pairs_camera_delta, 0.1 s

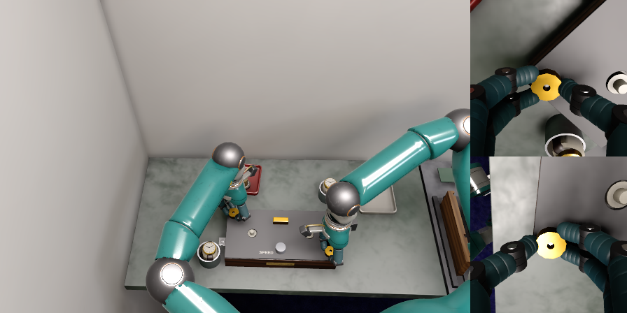R 234 232 1190, 4 62 79, -14 -78 61, 16, tips 0 -17 144, 12 15 146, -12 17 147. L -3 146 1268, 5 61 79, 66 58 -48, 15, tips 0 17 144, 12 -17 146, -12 -15 146. Base. Camera 1963, -4 -61 -79

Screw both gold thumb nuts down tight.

R: position x=+0 y=-1 z=+1 rotation rx=+1.3 ry=+19.0 rz=+23.9 grip=-15 thumb thumb_x=+0 thumb_y=+35 thumb_z=-21 index index_x=+0 index_y=-27 index_z=-13 middle middle_x=+0 middle_y=-30 middle_z=-16 | L: position x=-1 y=-1 z=+0 rotation rx=+1.8 ry=+18.5 rz=+24.1 grip=-15 thumb thumb_x=+0 thumb_y=-34 thumb_z=-21 index index_x=+0 index_y=+28 index_z=-13 middle middle_x=+0 middle_y=+28 middle_z=-14 | base forward=+0 left=+0 turn_left=+0.0
